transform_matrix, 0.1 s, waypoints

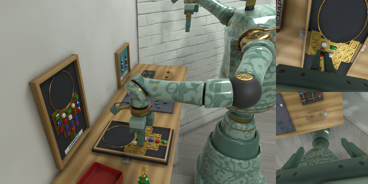R 333 -100 300, 0 0 -100, 0 -100 0, 110. L 448 529 42, -1 0 -100, -1 -100 0, 11. Base. Camera 301 1080 558, 23 -84 -49, -97 -25 -4
right matrix: 1.000 0.001 -0.001 0.333 0.001 -1.000 0.000 -0.100 -0.001 0.000 -1.000 0.300; gripper: 0.110
left matrix: 1.000 -0.010 -0.011 0.448 -0.010 -1.000 0.003 0.529 -0.011 -0.003 -1.000 0.042; gripper: 0.011
base: 0.000 0.000 0.000

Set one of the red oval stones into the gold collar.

right matrix: 1.000 0.001 -0.001 0.334 0.001 -1.000 0.000 -0.100 -0.001 0.000 -1.000 0.301
left matrix: 1.000 -0.010 -0.010 0.449 -0.009 -1.000 0.002 0.529 -0.010 -0.002 -1.000 0.030; gripper: 0.006
